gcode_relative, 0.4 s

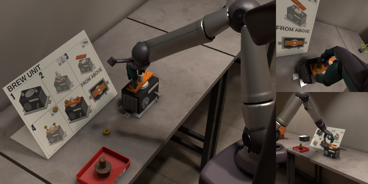R 601 68 150, 0 0 -100, 89 -45 0, 40, tips 15 19 124, 24 75 126, 7 74 126, -10 41 65, -22 40 59. Base. Camera -382 792 1167, 60 -45 -66, -61 -79 0

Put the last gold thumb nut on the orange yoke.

G91 G1 X-16.2 Y63.1 Z-10.1 A-0.1 B-0.1 C1.6 S40.4
M100 (ring) 0.0 -1.1 1.0
